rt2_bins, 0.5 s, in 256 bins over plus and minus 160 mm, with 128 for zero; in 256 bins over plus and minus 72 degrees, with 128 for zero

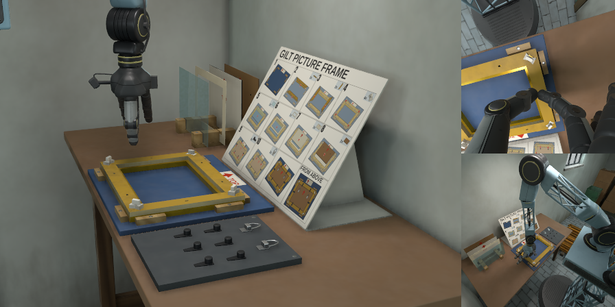R 476 147 93, 0 0 -100, 39 92 0, 0, tips 0 -12 176, 30 126 156, 0 8 176, -30 123 159. Base. Camera 26 -1308 538, 42 85 -31, 90 -45 0

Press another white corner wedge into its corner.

0 83 132 121 128 128 87 255 128 128 128 128 128 128 128 128 128 128 128 128 128 128 128
